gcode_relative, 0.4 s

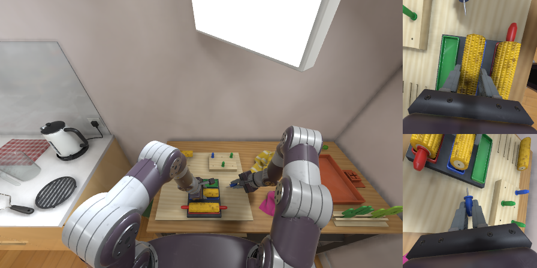R 427 -176 85, 26 54 -80, 79 36 50, 16. L 382 -6 77, 21 -34 -91, -97 -1 -23, 43. Base. Camera 25 0 851, 72 1 -69, 1 -100 0

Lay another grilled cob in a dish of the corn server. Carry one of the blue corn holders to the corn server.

T1 G91 G1 X-31.3 Y3.6 Z-10.9 A11.6 B12.5 C-9.8 S0.0
T2 G91 G1 X-0.4 Y0.0 Z-9.4 A0.1 B-0.4 C0.0 S53.1
